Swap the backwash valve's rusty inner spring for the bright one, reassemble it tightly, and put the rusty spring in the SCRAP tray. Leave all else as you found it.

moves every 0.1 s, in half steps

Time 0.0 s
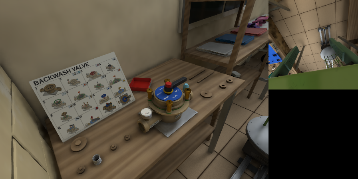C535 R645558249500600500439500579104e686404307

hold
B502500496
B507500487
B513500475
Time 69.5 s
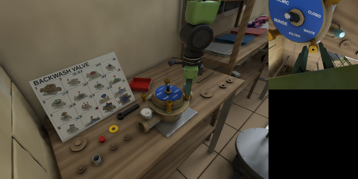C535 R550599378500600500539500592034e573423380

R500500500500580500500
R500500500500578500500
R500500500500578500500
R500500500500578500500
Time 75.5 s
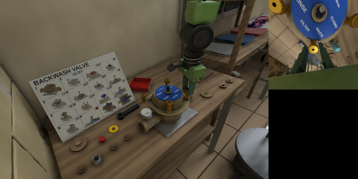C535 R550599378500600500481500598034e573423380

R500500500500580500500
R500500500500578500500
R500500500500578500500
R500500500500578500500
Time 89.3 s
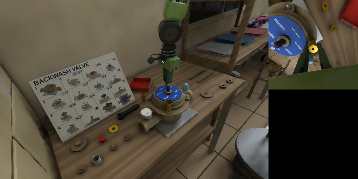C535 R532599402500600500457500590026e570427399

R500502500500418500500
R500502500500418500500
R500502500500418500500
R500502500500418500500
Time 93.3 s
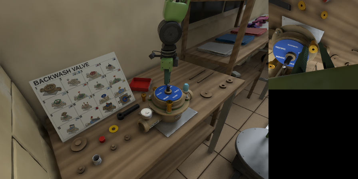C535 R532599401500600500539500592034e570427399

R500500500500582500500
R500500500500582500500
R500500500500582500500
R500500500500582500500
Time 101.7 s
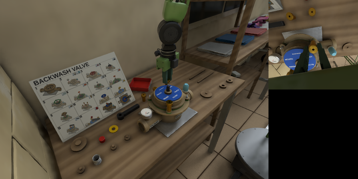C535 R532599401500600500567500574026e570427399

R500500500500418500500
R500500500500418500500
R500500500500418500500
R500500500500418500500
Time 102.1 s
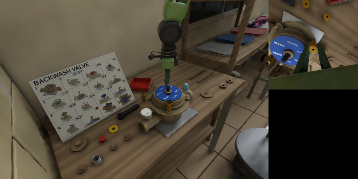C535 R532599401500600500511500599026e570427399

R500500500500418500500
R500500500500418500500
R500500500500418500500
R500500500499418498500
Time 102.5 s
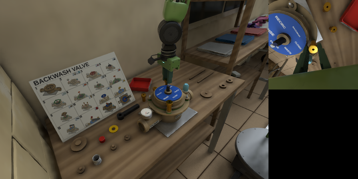C535 R532599402500600500451500587026e570427399

R500500500499418498500
R500500500500418500500
R500500500498420501500
R500500500498420501500
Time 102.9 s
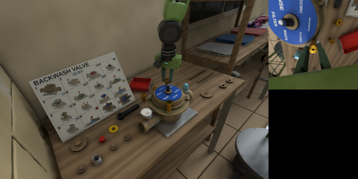C535 R532599401500600500410500543026e570427399

R500500500500418500500
R500500500500418500500
R500500500500418500500
R500500500500418500500
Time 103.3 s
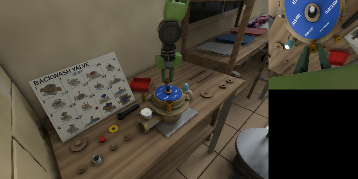C535 R532599401500600500402500482026e570427400

R500502500500418500500
R500502500500418500500
R500502500500418500500
R500502500500418500500
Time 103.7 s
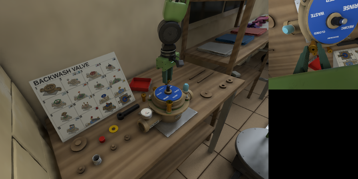C535 R532599401500600500430500428026e570427399

R500502500500418500500
R500502500500418500500
R500502500500440500500
R500502500500474500500
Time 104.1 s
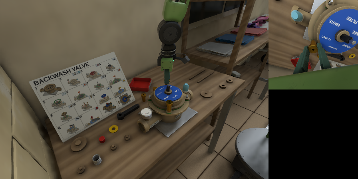C535 R532599401500600500473500404026e570427399

hold
hold
R500502500500536500510
R500502500500570500508
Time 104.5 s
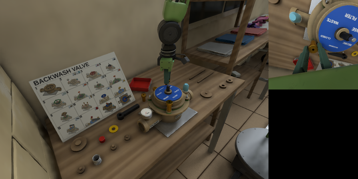C535 R532599401500600500457500410032e570427399

R500502500500582500500
R500500500500582500500
R500498500500582500500
R500500500500582500500
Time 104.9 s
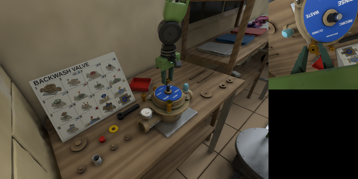C535 R532599401500600500413500451034e570427400

R500500500500582500500
R500500500500582500500
R500500500500582500500
R500500500500582500500
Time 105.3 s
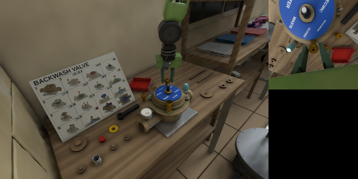C535 R532599401500600500401500512034e570427400

R500500500500580500500
R500500500500580500500
R500500500500582500500
R500500500500582500500
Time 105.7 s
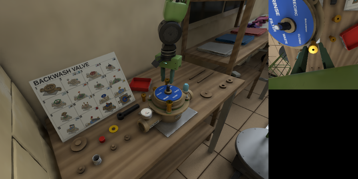C535 R532599401500600500426500567034e570427400

R500500500500582500500
R500500500500582500500
R500500500499582498500
R500500500499582498500
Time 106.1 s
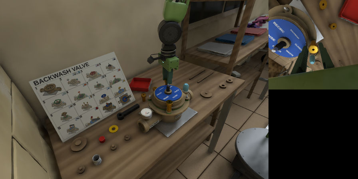C535 R532599401500600500479500598034e570427399

R498500501500582500500
R500500500500580500500
R500500500500580500500
R500500500500582500500
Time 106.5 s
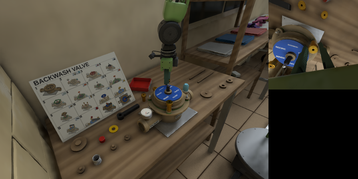C535 R532599402500600500539500592034e570427400

R500500500500582500500
R500500500500582500500
R500500500500582500500
R500500500500582500500
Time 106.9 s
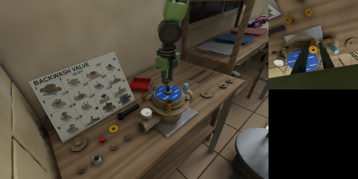C535 R532599401500600500585500552034e570427400

R500500500500582500500
R500500500500582500500
R500500500500582500500
R500500500500580500500
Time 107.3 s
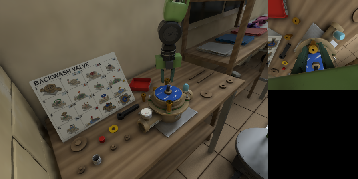C535 R532599402500600500600500492034e570427399

R500500500500580500500
R500500500500582500487
R500500500500540500500
R500500500500472500500
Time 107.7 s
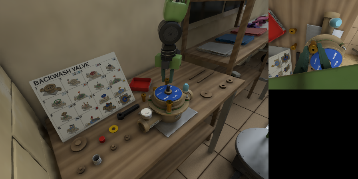C535 R532599402500600500590500456026e570427399

R500500500500430500500
R500500500500418500500
R500500500500418500492
R500498500500418500500
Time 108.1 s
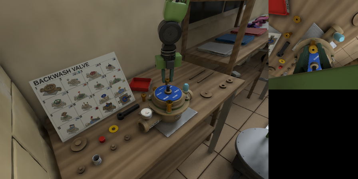C535 R532599402500600500599500515026e570427399

R500498500500418500500
R500498500500418500500
R500498500500418500500
R500498500500418500500
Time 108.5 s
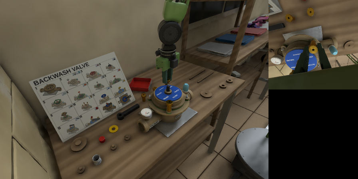C535 R532599401500600500571500570026e570427399

R500498500500418500500
R500498500500418500500
R500498500500418500500
R500498500500418500500
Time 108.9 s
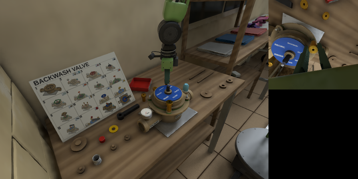C535 R532599401500600500517500599026e570427399

R500498500500418500500
R500498500500418500500
R500496500500418500500
R500496500500420500500
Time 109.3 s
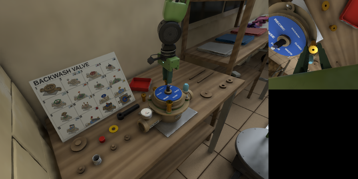C535 R532599401500600500457500590026e570427399

R500496500500420500500
R500496500500418500500
R500496500500418500500
R500496500500418500500
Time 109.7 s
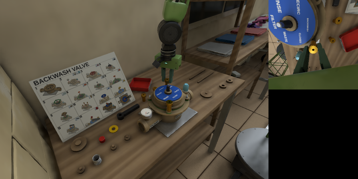C535 R532599401500600500413500548026e570427399

R500496500500418500500
R500496500500418500500
R500496500500418500500
R500496500500418500500
